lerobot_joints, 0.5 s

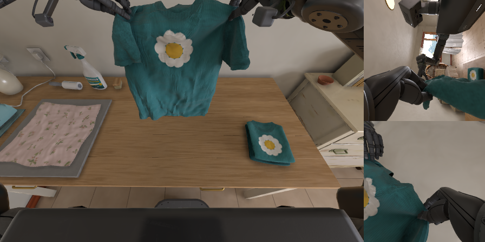R joints 96 54 -58 129 52 -71 58, 503 -116 1301, 61 22 -76, 72 26 65, 0, tips 13 36 105, 19 43 106, 3 40 105, -10 38 102, -23 40 92. L joints 123 52 -108 84 1 70 64, 504 131 1302, 34 -72 -60, 61 65 -44, 0, tips 14 -30 106, 18 -42 106, 3 -41 107, -10 -38 102, -23 -39 92. Torso joints 743. Base. Head 0 54. Camera 127 0 1403, 58 0 -81, 0 -100 0
{"right_j1.pos": 95.8, "right_j2.pos": 54.1, "right_j3.pos": -58.1, "right_j4.pos": 129.2, "right_j5.pos": 51.9, "right_j6.pos": -71.4, "right_j7.pos": 57.9, "right_grip.pos": 0, "right_thumb_x.pos": 12.8, "right_thumb_y.pos": 35.7, "right_thumb_z.pos": 105.0, "right_index_x.pos": 18.7, "right_index_y.pos": 43.2, "right_index_z.pos": 105.9, "right_middle_x.pos": 3.5, "right_middle_y.pos": 40.3, "right_middle_z.pos": 105.5, "right_ring_x.pos": -10.2, "right_ring_y.pos": 37.8, "right_ring_z.pos": 101.7, "right_little_x.pos": -22.7, "right_little_y.pos": 39.9, "right_little_z.pos": 92.1, "left_j1.pos": 123.3, "left_j2.pos": 52.5, "left_j3.pos": -108.0, "left_j4.pos": 83.7, "left_j5.pos": 0.9, "left_j6.pos": 69.5, "left_j7.pos": 64.1, "left_grip.pos": 0, "left_thumb_x.pos": 13.9, "left_thumb_y.pos": -30.1, "left_thumb_z.pos": 105.7, "left_index_x.pos": 18.1, "left_index_y.pos": -42.3, "left_index_z.pos": 105.6, "left_middle_x.pos": 3.5, "left_middle_y.pos": -40.6, "left_middle_z.pos": 106.7, "left_ring_x.pos": -10.4, "left_ring_y.pos": -38.5, "left_ring_z.pos": 102.5, "left_little_x.pos": -22.9, "left_little_y.pos": -39.4, "left_little_z.pos": 91.8, "t1.pos": 743.3, "forward.pos": 0.0, "left.pos": 0.0, "turn_left.pos": 0.0, "pan.pos": -0.1, "tilt.pos": 54.4}

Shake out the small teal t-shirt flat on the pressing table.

{"right_j1.pos": 100.0, "right_j2.pos": 54.8, "right_j3.pos": -60.6, "right_j4.pos": 128.9, "right_j5.pos": 54.1, "right_j6.pos": -70.9, "right_j7.pos": 58.6, "right_grip.pos": 0, "right_thumb_x.pos": 18.1, "right_thumb_y.pos": 72.9, "right_thumb_z.pos": 81.7, "right_index_x.pos": 14.7, "right_index_y.pos": 19.7, "right_index_z.pos": 93.7, "right_middle_x.pos": 5.0, "right_middle_y.pos": 29.3, "right_middle_z.pos": 98.9, "right_ring_x.pos": -10.2, "right_ring_y.pos": 38.5, "right_ring_z.pos": 102.1, "right_little_x.pos": -23.1, "right_little_y.pos": 40.3, "right_little_z.pos": 92.1, "left_j1.pos": 125.3, "left_j2.pos": 54.7, "left_j3.pos": -106.2, "left_j4.pos": 87.7, "left_j5.pos": -4.4, "left_j6.pos": 67.0, "left_j7.pos": 55.4, "left_grip.pos": 0, "left_thumb_x.pos": 18.5, "left_thumb_y.pos": -69.8, "left_thumb_z.pos": 82.8, "left_index_x.pos": 14.9, "left_index_y.pos": -20.5, "left_index_z.pos": 94.3, "left_middle_x.pos": 4.6, "left_middle_y.pos": -27.2, "left_middle_z.pos": 98.8, "left_ring_x.pos": -10.4, "left_ring_y.pos": -38.4, "left_ring_z.pos": 102.5, "left_little_x.pos": -22.8, "left_little_y.pos": -39.4, "left_little_z.pos": 91.8, "t1.pos": 743.8, "forward.pos": 0.0, "left.pos": 0.0, "turn_left.pos": 0.0, "pan.pos": -0.1, "tilt.pos": 54.4}
